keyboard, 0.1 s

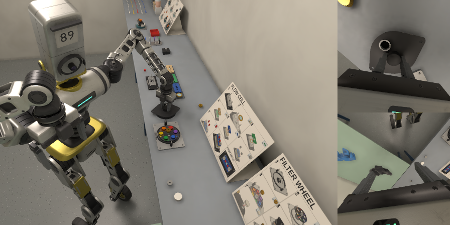R -265 521 402, 0 100 0, 55 0 84, 110. L 11 948 1061, 0 100 0, 83 0 -55, 35. Base. Camera 1833, 2 68 73, 100 -3 0

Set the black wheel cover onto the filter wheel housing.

L> x35
